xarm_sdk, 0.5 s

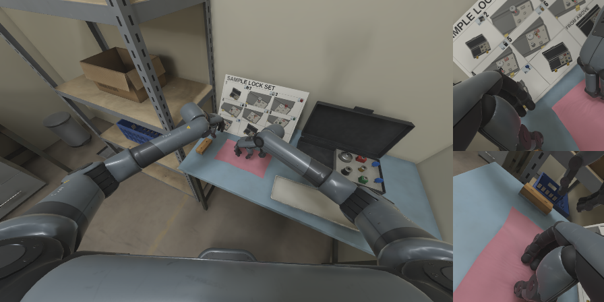R 587 -63 17, 0 1 -100, 45 89 1, 27, tips 17 24 124, 25 68 124, 6 67 125, -13 40 67. L 661 71 101, 7 -4 -100, -85 53 -9, 34, tips 17 -22 123, 26 -72 125, 6 -72 125, -15 -72 121. Base. Camera 123 3 645, 61 3 -79, 4 -100 0
right.set_servo_cartesian([587.2, -63.0, 17.4, 179.6, 0.0, 153.3])
right.set_gripper_position(241)
right.move_thumb(16.8, 23.7, 123.7)
right.move_index(25.4, 68.0, 124.5)
right.move_middle(5.6, 67.0, 124.5)
right.move_ring(-13.1, 40.0, 66.6)
left.set_servo_cartesian([660.8, 71.0, 101.0, -175.1, 0.3, -122.0])
left.set_gripper_position(299)
left.move_thumb(16.7, -21.7, 123.4)
left.move_index(25.8, -71.9, 124.8)
left.move_middle(5.6, -72.0, 124.6)
left.move_ring(-14.8, -72.3, 121.0)
base.move(0.0, 0.0, 0.0)

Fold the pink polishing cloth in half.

right.set_servo_cartesian([586.7, -62.9, 12.1, 179.3, -0.3, 153.2])
right.set_gripper_position(93)
right.move_thumb(16.4, 32.6, 124.0)
right.move_index(25.1, 59.4, 124.5)
right.move_middle(5.6, 57.4, 124.7)
right.move_ring(-13.3, 40.2, 66.2)
left.set_servo_cartesian([661.9, 70.9, 100.5, -175.2, 0.2, -122.0])
left.set_gripper_position(302)
left.move_thumb(16.9, -22.1, 123.4)
left.move_index(25.5, -71.7, 124.6)
left.move_middle(5.6, -71.2, 124.5)
left.move_ring(-14.8, -71.5, 120.8)
